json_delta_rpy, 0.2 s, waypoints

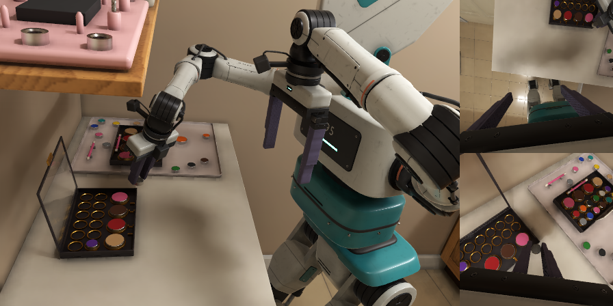R 517 -264 76, 17 -35 -92, -89 -47 1, 25. L 291 64 293, 0 0 -100, 0 -100 0, 128. Base. Camera 713 643 683, -40 -78 -49, -91 40 11

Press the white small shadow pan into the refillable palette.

{"right": {"position": {"x": 40.8, "y": 38.4, "z": 0.0}, "rotation": {"roll": 0.2, "pitch": -0.5, "yaw": 5.0}, "grip": 0.00}, "left": {"position": {"x": -0.2, "y": -0.2, "z": -0.1}, "rotation": {"roll": -0.1, "pitch": 0.1, "yaw": 0.0}}, "base": {"forward": 0.0, "left": -0.1, "turn_left": 0.0}}
